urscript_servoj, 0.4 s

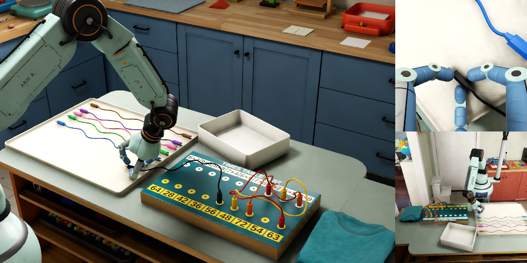R joints 23 39 106 40 50 29, 409 -65 811, -5 50 -87, 9 -86 -50, 23, tips 0 -20 132, 17 9 132, -17 8 132. Torso joints 248. Base. Camera -552 -984 1669, 71 50 -49, 57 -82 -2
servoj([0.3939, 0.6728, 1.8487, 0.6978, 0.8749, 0.5020])
rq_move(214)
set_thumb([0.000, -0.020, 0.132])
set_index([0.017, 0.009, 0.132])
set_middle([-0.017, 0.008, 0.132])
set_torso([0.248])
set_base([0.000, 0.000, 0.0000])

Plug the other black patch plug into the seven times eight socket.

servoj([0.3935, 0.6691, 1.8501, 0.6970, 0.8780, 0.5044])
rq_move(212)
set_index([0.017, 0.010, 0.132])
set_middle([-0.017, 0.010, 0.132])
set_base([0.000, 0.000, 0.0001])
